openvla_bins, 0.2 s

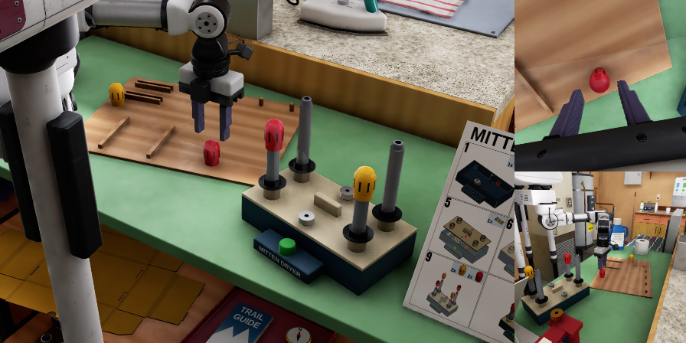R -84 -79 1336, -2 83 56, 86 30 -41, 45. Base. Camera 768, 2 -83 -56

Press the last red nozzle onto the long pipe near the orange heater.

128 145 140 128 128 128 105 128 128 128
